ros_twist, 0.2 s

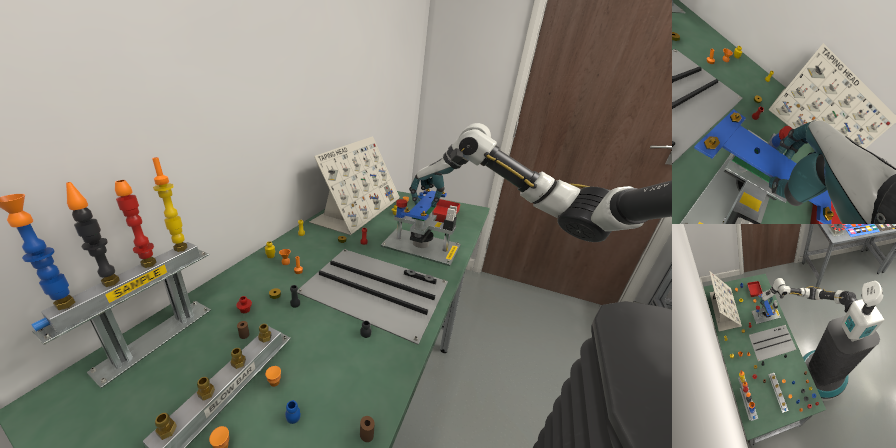R 527 -482 156, -1 1 -100, 100 0 -1, 32, tips 15 22 124, 24 69 126, 6 69 125, -10 42 56, -22 42 51. Base. Camera 295 390 510, 48 -75 -44, -84 -54 -1

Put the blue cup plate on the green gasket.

twist: {linear: {x: -0.002, y: 0.000, z: -0.020}, angular: {x: 0.00, y: 0.00, z: 0.00}}
gripper: {position: 0.017}
thumb: {thumb_x: 0.000, thumb_y: 0.000, thumb_z: 0.000}
index: {index_x: 0.000, index_y: 0.000, index_z: 0.000}
middle: {middle_x: 0.000, middle_y: 0.000, middle_z: 0.000}
ring: {ring_x: 0.000, ring_y: 0.000, ring_z: 0.000}
little: {little_x: 0.000, little_y: 0.000, little_z: 0.000}
cmd_vel: {linear: {x: 0.000, y: 0.000}, angular: {z: 0.00}}
